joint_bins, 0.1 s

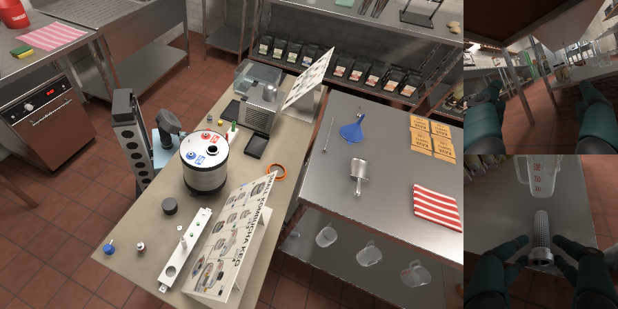R joints 37 51 -24 72 28 -48 124, 668 -540 292, 75 -34 -57, -42 -91 0, 34, tips 19 -25 131, 19 25 131, -19 28 132, -19 -28 132. L joints -13 35 -12 123 -136 -6 -124, 517 169 380, 87 -43 25, -33 -88 -35, 112, tips 19 66 131, 19 -66 131, -19 -66 131, -19 66 131. Torso joints 42. Base. Camera 133 -970 1682, 20 60 -78, 97 -24 7

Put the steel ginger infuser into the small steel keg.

128 129 128 129 129 127 127 80 128 128 128 128 128 128 128 127 128 128 128 128 128 128 128 128 128 128 128 255 128 128 128 128 128 128 128 128 128 128 128 128 128 128 128 128
